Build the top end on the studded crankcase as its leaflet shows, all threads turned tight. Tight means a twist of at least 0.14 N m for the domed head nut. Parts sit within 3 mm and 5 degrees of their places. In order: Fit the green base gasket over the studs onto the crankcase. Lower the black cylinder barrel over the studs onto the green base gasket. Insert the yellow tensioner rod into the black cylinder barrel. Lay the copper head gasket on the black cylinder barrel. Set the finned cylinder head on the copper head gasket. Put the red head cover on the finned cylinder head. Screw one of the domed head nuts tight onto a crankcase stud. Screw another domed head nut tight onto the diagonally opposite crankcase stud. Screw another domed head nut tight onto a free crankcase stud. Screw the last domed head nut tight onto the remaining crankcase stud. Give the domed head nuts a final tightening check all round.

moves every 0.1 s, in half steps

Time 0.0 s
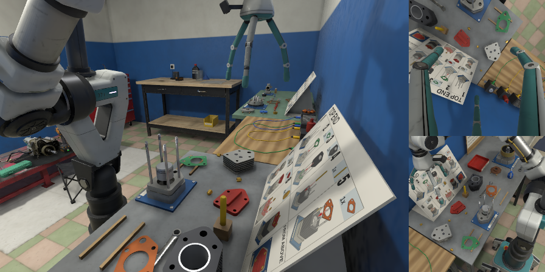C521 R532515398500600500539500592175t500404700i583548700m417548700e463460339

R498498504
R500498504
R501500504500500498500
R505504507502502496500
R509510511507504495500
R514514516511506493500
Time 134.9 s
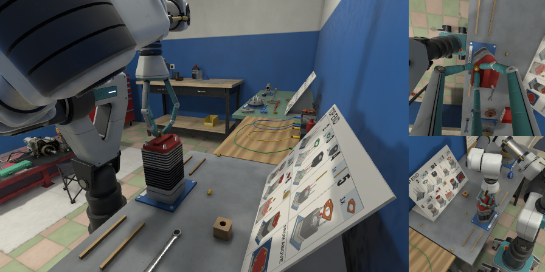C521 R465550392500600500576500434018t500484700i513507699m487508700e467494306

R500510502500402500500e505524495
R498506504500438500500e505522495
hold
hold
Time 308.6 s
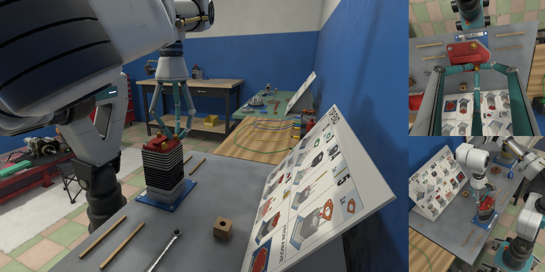C521 R478550386499600500583501555017t500485699i513508699m487508700e464497301

R498506504500434500500
hold
hold
hold
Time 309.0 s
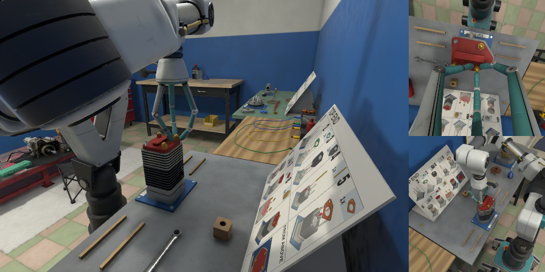C521 R478551386499600500570501571017t500485699i513508699m487508700e466500302

hold
R500500502500504500500t500503500i499499501m503498500
R500498502500512500500t500505500i497498501m505497500
R500498502498534500500
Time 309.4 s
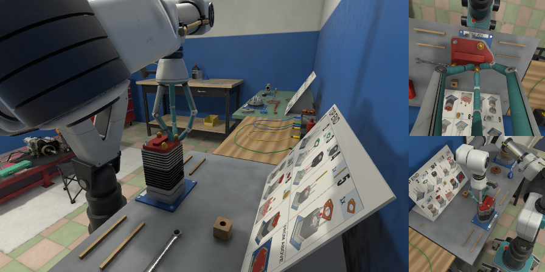C521 R478551386499600500572501570013t500487699i512507700m489506700e466500302

R498498504498562500500t500501500i498499499m502499499e485476492
R498498504498596498500t500504498i494496497m507495497
R498498504500620498500t500508497i489494496m511493496
R500498502500632498500t500510497i488494496m513492495e473460493
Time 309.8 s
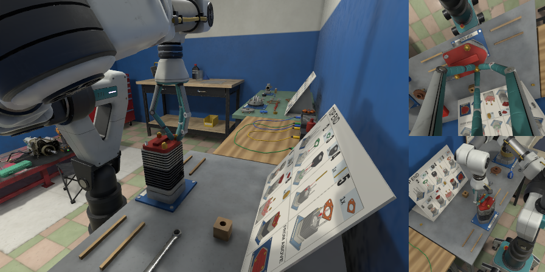C521 R478551386500600499599501513007t500490699i509505699m492505699e463494301

R500498504500636500500t500511497i486493495m514491494
R498498504500636500500t500511496i485493494m514491494e470454496
R500498504500638500500t500511496i485492494m515490493
R498496504498638498500e468452496
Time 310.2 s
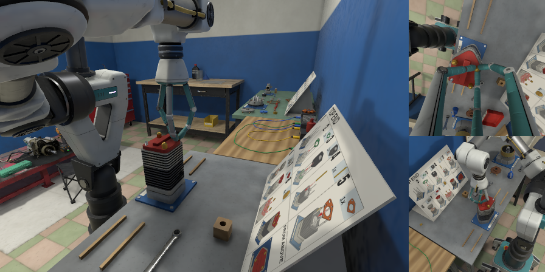C521 R478551386499600500574501433005t500491699i509504699m494505699e458486301

R500498504498638498500i484492493m516489492
R500498504498638498500m515489493e468452500
R500498502500638500500
R500498502500638500500i482492492m516488492e465452506
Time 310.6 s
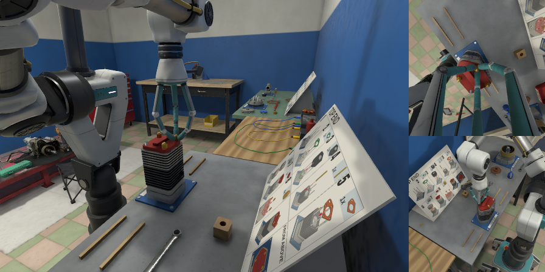C521 R478551386499600500497500400007t500490699i510504699m493506700e453477302

R500498502498636500500t500513495
R500498502498636498500m516487492e462448512
R500498504498638498500
R500498502498638498500t500510497i486495495m513490494e460448515
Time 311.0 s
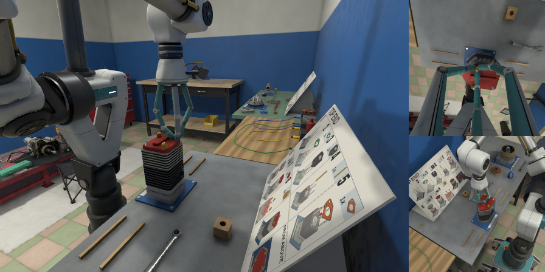C521 R478551386499600499422499438003t500492698i508503698m494504699e447467305

R500496502498638500500t500510496i486493494m515491493
R498496502498638500500t500511496i485492494m516490493
R498498502498638498500i484492493e459448525
R498498502498638498500
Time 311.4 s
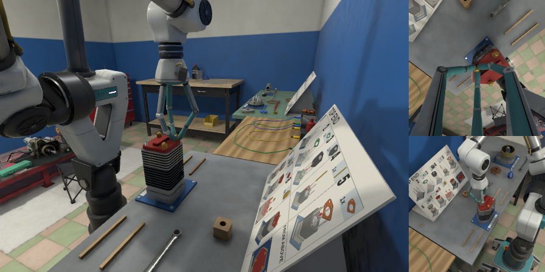C521 R478551386499600499402499520005t500491699i509503699m493506699e441458309

R498498502498638498500e463456526
R498498502500636500500e478478513
R500498502500634500500e490492503
R498498502500622500500e499502496
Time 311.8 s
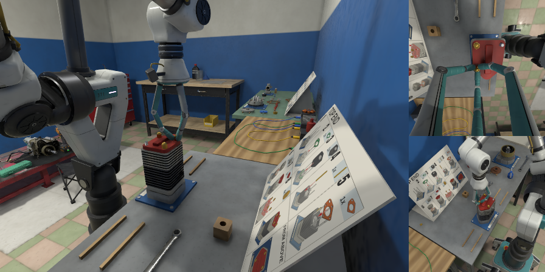C521 R478551386499600500451500587006t500490699i509504699m493506700e436452313

R498498502498604500500t500512496i484494494m514488493
R498498504498566500500t500509497i487496495m511489494
R498498504498532500500t500510496i485495494m513488493
Rt500508498i489495496m512492495
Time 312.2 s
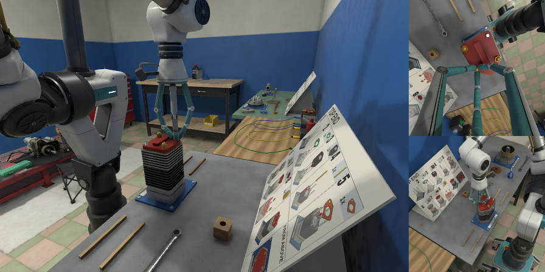C521 R478551386499600499487501599004t500491698i508503698m493505699e435450315

Rt500509497
Rt500508497i489496496m511492495
R498498502500494500500t500507498i491497497m508494496
R498494502500470500500t500501500i498499499m502498499
R498488504500440500500t500499500i501500500m499500500
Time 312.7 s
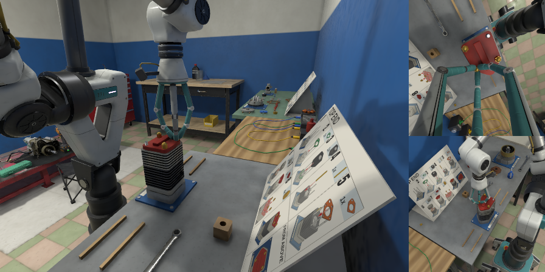C521 R478551386499600499482501598005t500491699i508504699m493506699e435450314

R500486504500404500500t500498500i502500500m499501500
R500486504502380500500t500497500i503501500m499502500
R500492502502366500500t500497500i503502500m498502500
R500496502500362500500t500497500e538558466
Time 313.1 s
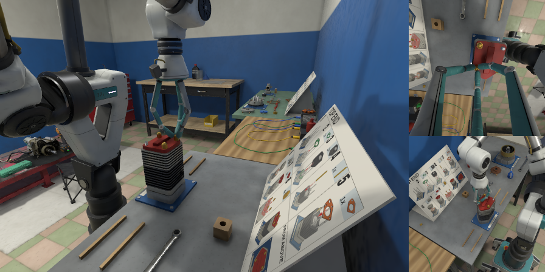C521 R478549386499600500423500564010t500488699i511504699m491507700e441459308

R500498502500360500500i502502500m497501500
R498498504500360500500m497500500
R498498504500360502500t500499501i501502501e535554478
R500498504500362502500
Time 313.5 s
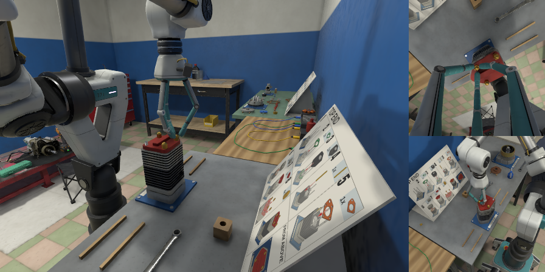C521 R478549386499600500402499481016t500486699i513506699m488508700e448469303

R500498504500362500500
R500500504500360500500e530554484
R498500502500360500500
R498498502500360500500
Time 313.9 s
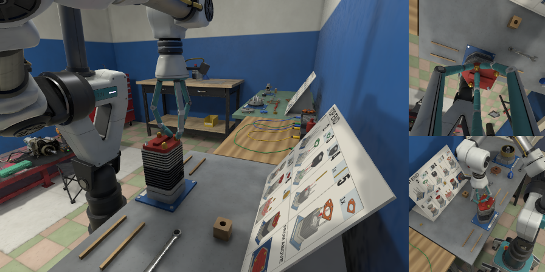C521 R478549386499600499452499412017t500485700i513507700m487508700e454478302

R498498504500360502500m500499500e529556490
R500498504500360502500
R500498504500360502500e525550493
R500498504502360500500
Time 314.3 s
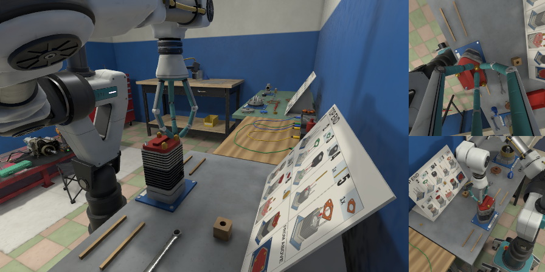C521 R478549386499600499527499404017t500485700i513507700m487507700e460488301

R500498502502360500500e519548494
R498500502500360500500e516540498
R498500502500362500500e506518497
R498500504500362502500e502514496
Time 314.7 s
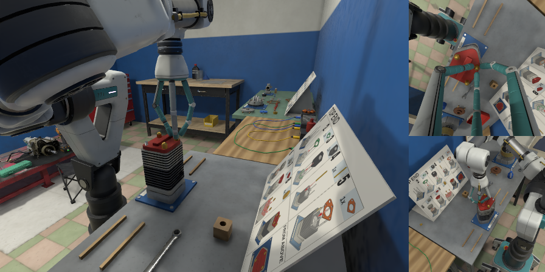C521 R478549386500600500592500460017t500485700i513507700m487507700e463494301

R498502504500360502500e499506496
R500506504500362502500
R500510504500374500500e510532497
R500512502500394500500e511538495
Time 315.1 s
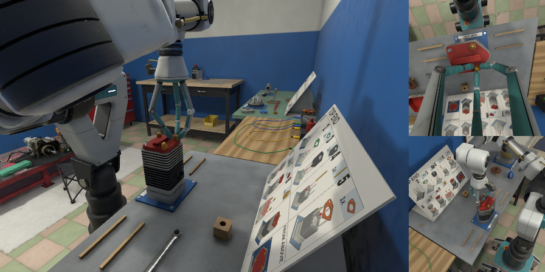C521 R478550386499600499585501552017t500485700i513507700m487507700e465497302

R500508502500432500500
hold
hold
hold
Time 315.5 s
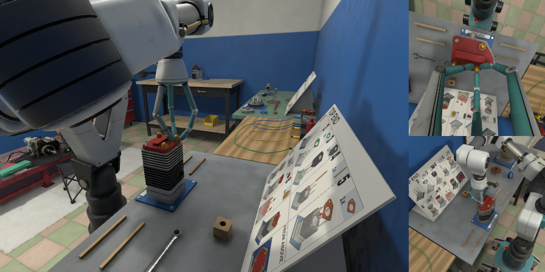C521 R478551386499600499566501575017t500485700i513508700m487507700e466500302

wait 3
Rt500501499i498499499m502499499
R500500502t500509497i489493496m512494496
Rt500503500i498499500m502499500
Rt500505499i493496498m507496498
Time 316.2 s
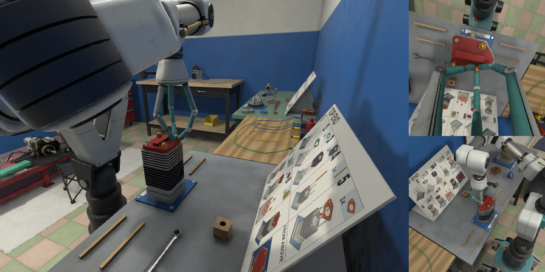C521 R478552386499600499566501575010t500489699i510506699m490506699e466500302

Rt500516494i479488490m521488490
Rt500528487i465480480m536479480
Rt500525488i468481482m532481482
Rt500523490i469482484m530482484
R500498504500506500500i470482484
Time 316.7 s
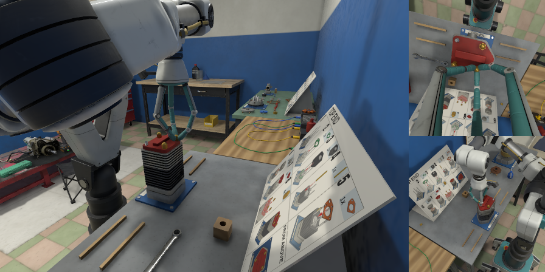C521 R478552386499600499566501575006t500491698i508505698m492505698e466500302

R501498504500516500500t500525489i467481482m533481482
R503498504500534500500i466480481m534480481
R505498507500550500500t500527488i465481480m534480480
R505498507500562500500t500528488i463481480m534479480
